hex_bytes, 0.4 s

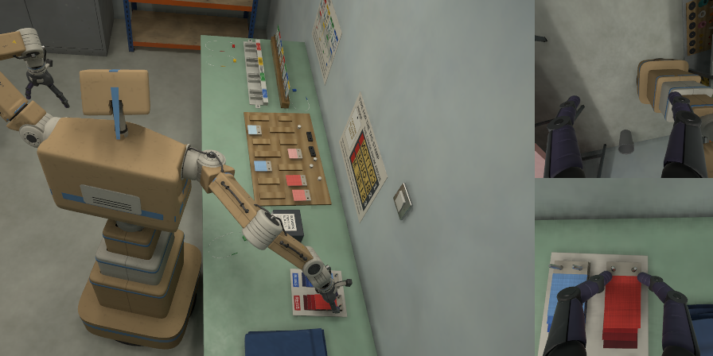R 474 1485 615, 50 87 0, 2 -1 -100, 37, tips 0 -26 146, 0 28 147. L -659 1293 1270, 0 100 0, 99 0 -16, 126, tips 0 75 146, 0 -74 147. Base. Camera 1528, 12 79 60, 99 -15 0

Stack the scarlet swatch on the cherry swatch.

7C77FF870800800800D2B800800800800800800800800800800800800000800800800800800800800800800
